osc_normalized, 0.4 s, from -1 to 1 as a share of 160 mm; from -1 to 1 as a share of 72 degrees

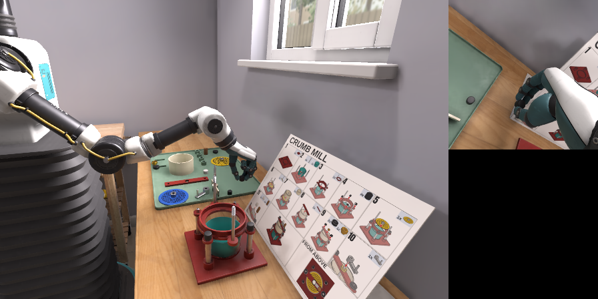R 648 -265 121, 1 0 -100, 100 1 1, 11, tips 15 33 124, 23 58 125, 6 58 126, -9 41 57, -21 40 53. Base. Camera 365 -925 490, 29 89 -36, 95 -31 1

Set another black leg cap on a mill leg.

[-0.264, -0.446, 0.214, -0.001, 0.002, -0.169, 1.00, 0.000, 0.000, 0.000, 0.000, 0.000, 0.000, 0.000, 0.000, 0.000, -0.006, 0.004, -0.002, -0.002, 0.006, -0.005, 0.000, 0.000, 0.000]
